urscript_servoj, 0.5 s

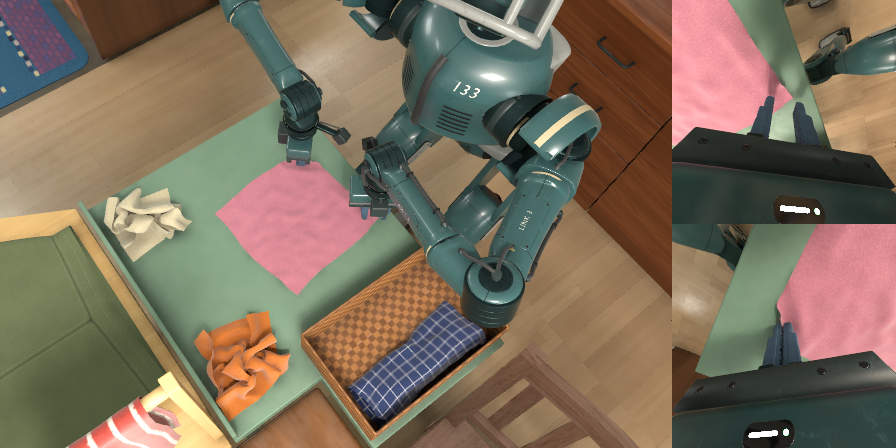R joints 98 43 -108 130 -94 77 -51, 326 -138 13, 0 0 -100, 67 74 0, 2. L joints 99 27 -104 130 91 -77 -26, 288 60 33, -1 -1 -100, -79 61 0, 28. Torso joints 250. Base. Camera 734 437 1212, -28 -31 -91, -79 61 4
servoj([1.7081, 0.7537, -1.8873, 2.2703, -1.6401, 1.3383, -0.8970]) # right
rq_move(251) # right
servoj([1.7312, 0.4699, -1.8134, 2.2698, 1.5826, -1.3403, -0.4499]) # left
rq_move(191) # left
set_torso([0.250])
set_base([0.000, 0.000, 0.0000])

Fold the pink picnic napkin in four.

servoj([1.7027, 0.7531, -1.8920, 2.2675, -1.6481, 1.3341, -0.8973]) # right
rq_move(255) # right
servoj([1.7118, 0.4444, -1.8244, 2.2441, 1.5623, -1.3320, -0.4471]) # left
